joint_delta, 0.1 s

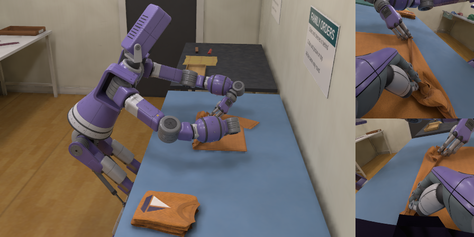R joints 94 32 -59 62 116 -107 -42, 457 -142 836, -71 0 -70, 0 100 0, 0, tips 16 44 123, 20 56 126, 5 52 124, -12 50 122. L joints 101 20 -61 38 112 -112 -52, 502 128 838, -71 0 -70, 0 100 0, 0, tips 13 -47 121, 22 -54 125, 4 -56 125, -12 -50 122. Torso joints 333. Base. Camera 529 -1819 1720, -10 90 -42, 99 11 0

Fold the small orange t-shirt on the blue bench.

R501497500493498498496500t505536478i499475488m499492496r500501500 L507490498477495497486500t508468480i498523488m501511494r500500500 B500500500
